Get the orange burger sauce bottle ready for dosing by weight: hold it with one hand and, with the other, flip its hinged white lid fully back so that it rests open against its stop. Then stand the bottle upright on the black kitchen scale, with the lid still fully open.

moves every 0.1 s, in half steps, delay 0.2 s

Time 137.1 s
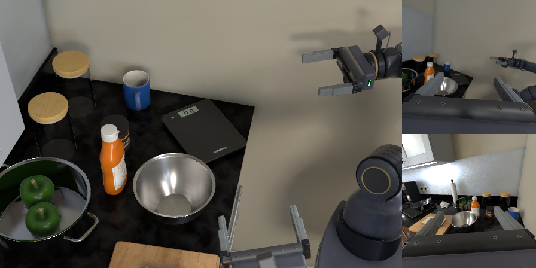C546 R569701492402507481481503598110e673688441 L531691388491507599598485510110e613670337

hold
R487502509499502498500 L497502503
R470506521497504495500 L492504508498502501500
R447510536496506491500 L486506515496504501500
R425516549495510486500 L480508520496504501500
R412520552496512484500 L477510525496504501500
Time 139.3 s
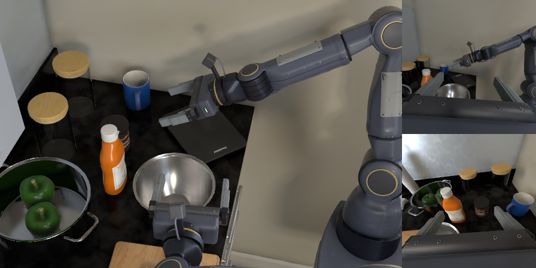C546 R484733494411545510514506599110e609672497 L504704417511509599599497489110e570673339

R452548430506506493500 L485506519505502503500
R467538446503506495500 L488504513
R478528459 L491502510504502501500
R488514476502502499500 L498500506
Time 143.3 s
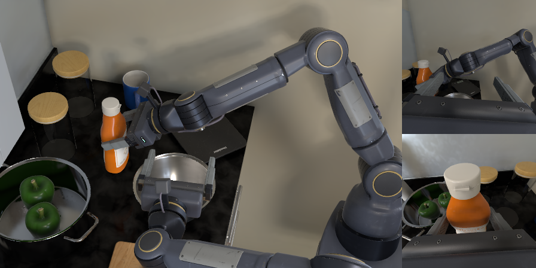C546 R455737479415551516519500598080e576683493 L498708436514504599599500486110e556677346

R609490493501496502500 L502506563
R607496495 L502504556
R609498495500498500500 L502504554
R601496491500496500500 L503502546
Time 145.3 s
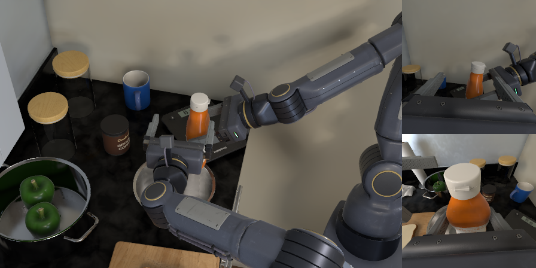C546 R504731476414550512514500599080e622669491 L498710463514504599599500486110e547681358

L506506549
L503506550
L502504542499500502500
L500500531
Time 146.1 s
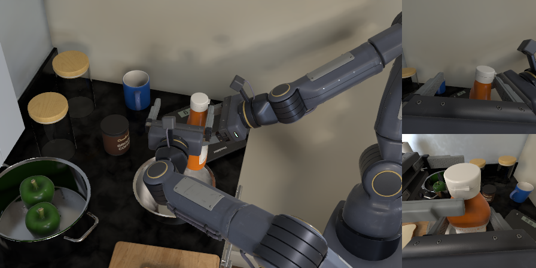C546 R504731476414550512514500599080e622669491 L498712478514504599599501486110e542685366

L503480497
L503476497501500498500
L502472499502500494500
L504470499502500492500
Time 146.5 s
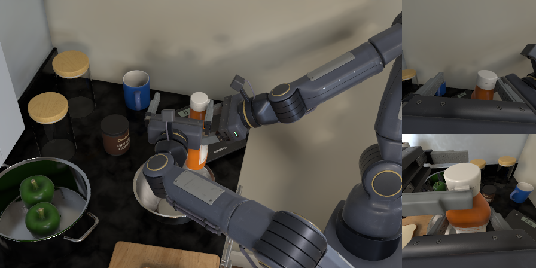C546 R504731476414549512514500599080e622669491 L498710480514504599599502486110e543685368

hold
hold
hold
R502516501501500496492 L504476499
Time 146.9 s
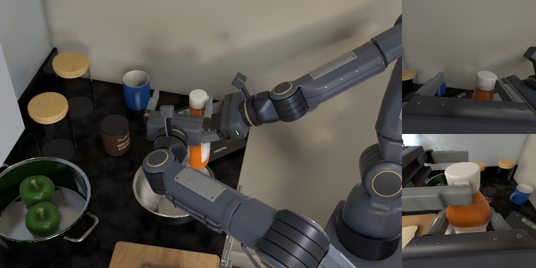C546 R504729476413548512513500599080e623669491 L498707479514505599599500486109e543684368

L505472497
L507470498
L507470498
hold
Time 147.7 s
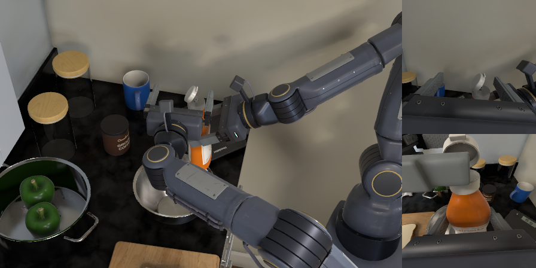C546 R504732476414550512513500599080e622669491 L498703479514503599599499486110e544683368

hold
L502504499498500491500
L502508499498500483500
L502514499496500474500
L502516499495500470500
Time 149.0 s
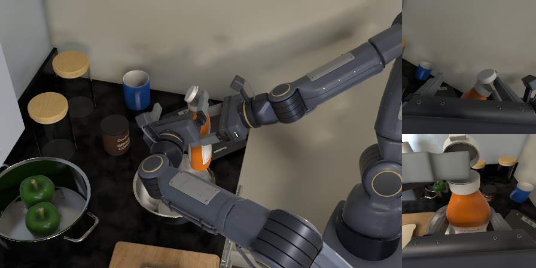C546 R504731476414550512513500599080e622669491 L496710480516503599587452488110e541686369

L458494504500500500500
L460500504
L462502503
L468504502
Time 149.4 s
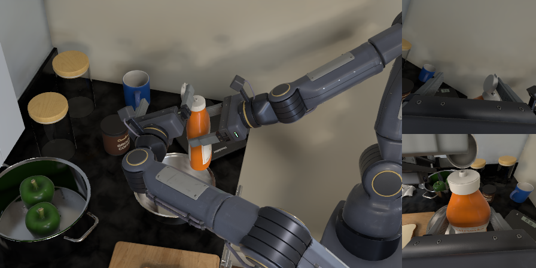C546 R504731476414550512513500599080e622669491 L487708481516503599586451488110e538690373

L479506501
L487508501
L494504498
L499498498
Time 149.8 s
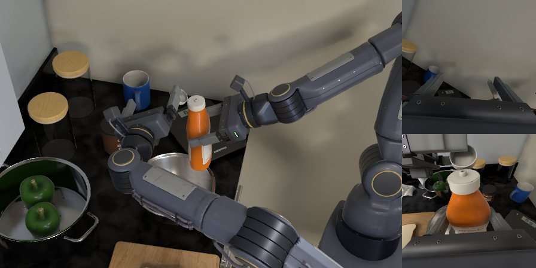C546 R504731476414550512513500599080e622669491 L481710482516503599586451488110e534695377

R502494499499500502500 L505486489
L510476476501500502500
L513476458502500509500e517476475
L513480443502500515500
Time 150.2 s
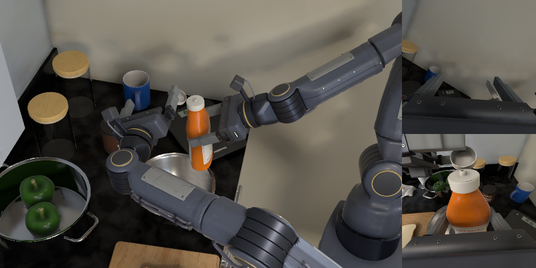C546 R504731476414550511513500599080e622669491 L481708481516503599586451488110e534695377

L510486437503500519500
L510488437503500519500
L509490449502500517500
L507494465501500513500
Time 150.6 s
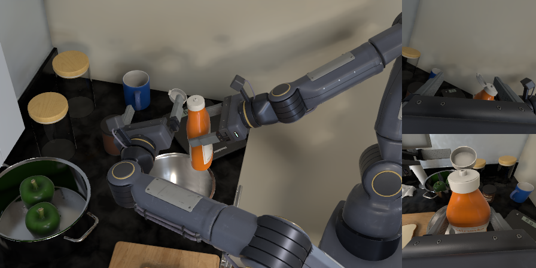C546 R504731476414550511513500599080e622669491 L483705469515503599591462487110e538689369

L505498483
hold
L504498499
hold
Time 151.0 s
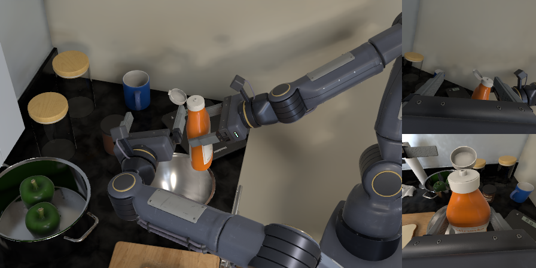C546 R504731476414550512513500599080e622669491 L483704463514503599594468487110e540687364

R504496501
R507496522501506502500
R510496548501512502500
R514498574501518504500
R517498593502524507500
R520498606504526507500
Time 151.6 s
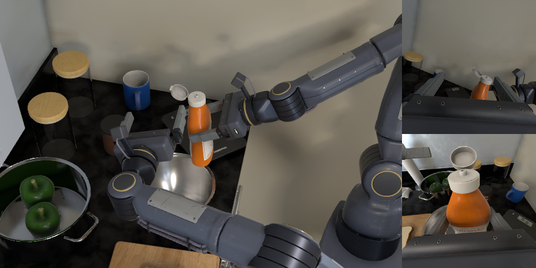C546 R504731482414549515518500598080e623669491 L484704463515503599594468487110e540687364

R521500611504528507500
R521508611502528507500
R521518603502526507500
R519538586502520507500
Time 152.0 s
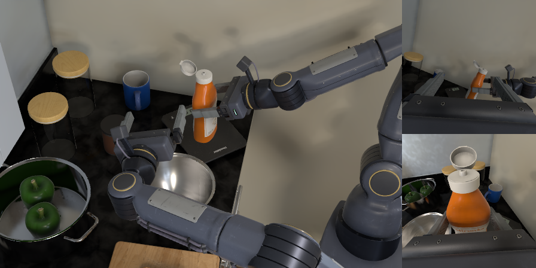C546 R508732504416544532536499593080e626669490 L484704463515503599594468487110e540687364

R514556559501514504500
R508570533501508502500
R505572514
R504560501
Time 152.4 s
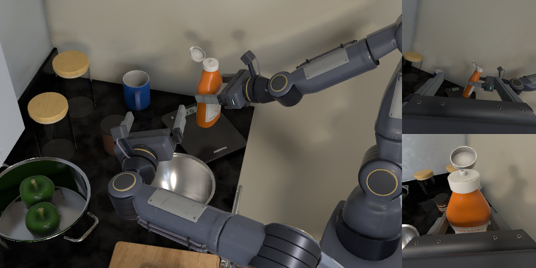C546 R511741523421541545550500587080e620670492 L484704463515503599594468487110e540687364

R504542499
R502516499
R503502497
hold
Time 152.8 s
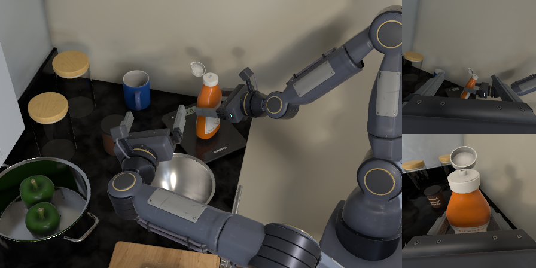C546 R511754525421540546551500586080e610672498 L484704463515503599594468487110e540686364

hold
R502496499
R502498499
R502502499
R502504499
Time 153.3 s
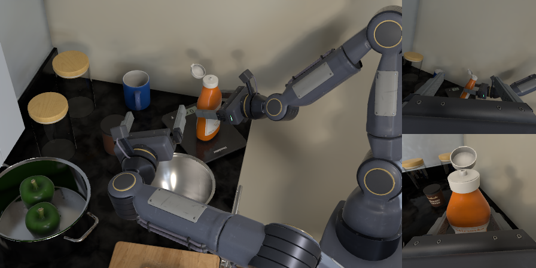C546 R511755525421540546551500586080e610673498 L484704463515503599594468487110e540686364

R502504499
R502504499
R503504497
R502496499
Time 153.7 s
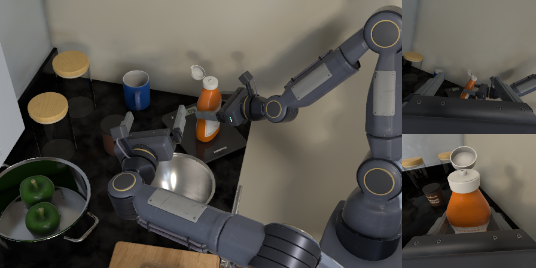C546 R511757525421540546551500586080e608673499 L484704463515503599594468487110e540687364

hold
hold
hold
hold
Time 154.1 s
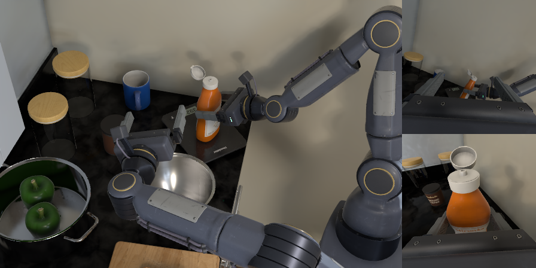C546 R511757525421540546551500586080e608673499 L484704463515503599594468487110e540687364

hold
R502498499500500500525
hold
hold
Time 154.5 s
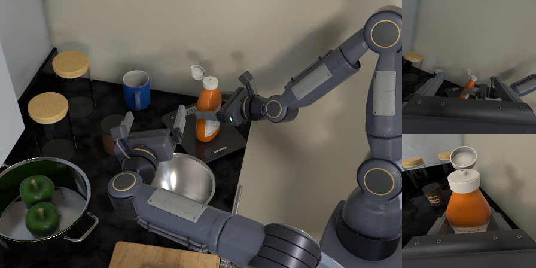C546 R511757525421540546551500586080e608673499 L484704463515503599594468487110e540687364

hold
hold
hold
R507496496
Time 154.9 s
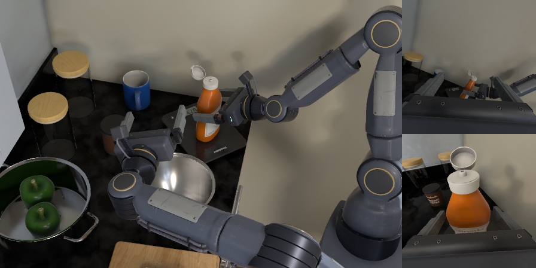C546 R511756525421540546551500586105e608673499 L484704463515503599594468487110e540687364

R520490487
R535480476
R546474473
R554468468
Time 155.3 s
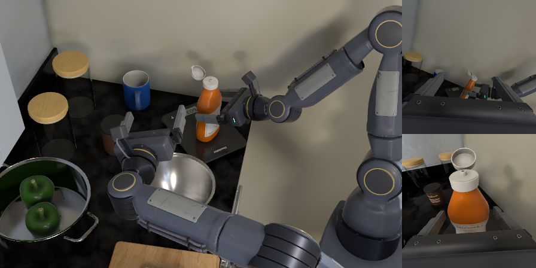C546 R514755524421540546551500586105e610672498 L484704463515503599594468487110e540687364

R561458462
R566452459
R566452459
R559458464
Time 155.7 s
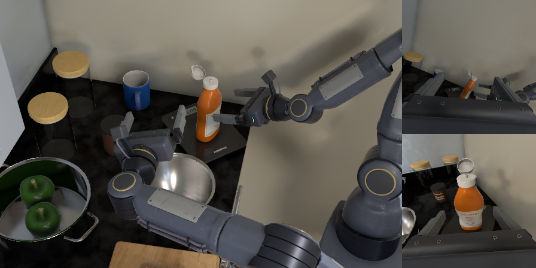C546 R526748517421540546551500586105e625669490 L484704463515503599594468487110e540687364

R544470474
R529480485
R515490491
hold
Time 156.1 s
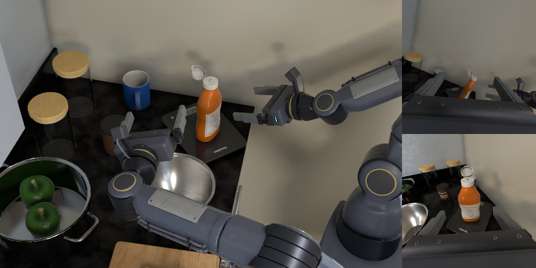C546 R537740510421540546551500586105e646671479 L484704463515503599594468487110e540687364

hold
hold
hold
hold
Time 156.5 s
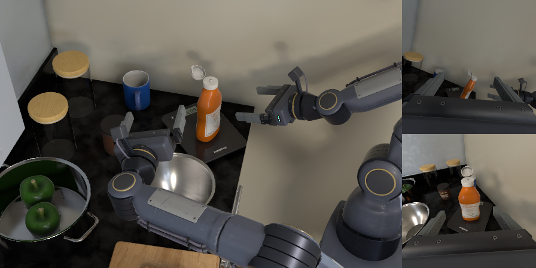C546 R538739509421540546550500586105e649671477 L484704463515503599594468487110e540687364

hold
hold
hold
hold
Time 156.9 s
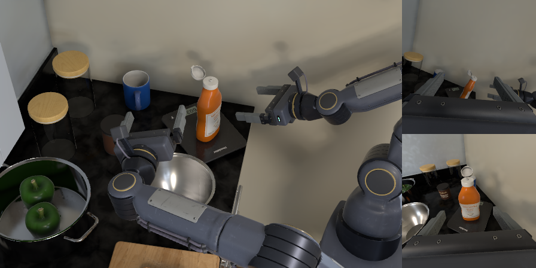C546 R538739509421540546551500586105e649671477 L484704463515503599594468487110e540687364

done
